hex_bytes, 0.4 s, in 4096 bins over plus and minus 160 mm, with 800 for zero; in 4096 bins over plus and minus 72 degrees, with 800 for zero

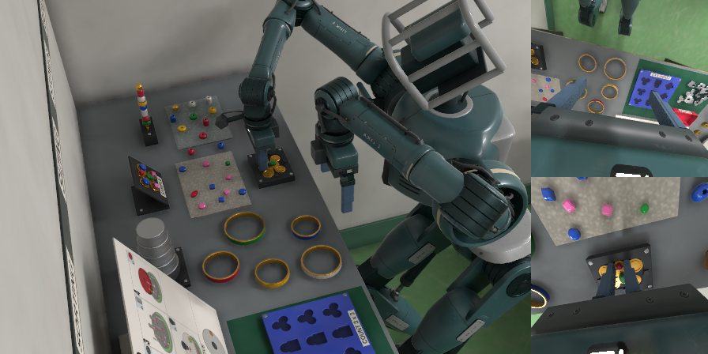R -83 1195 1367, 0 100 0, -27 0 96, 15. L 75 997 1063, 0 100 0, 26 0 -97, 110. Base. Camera 1227, -4 67 74, 100 6 0

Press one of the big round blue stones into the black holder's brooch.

8A87697188037FE6B8C28800800800800800800000800800800
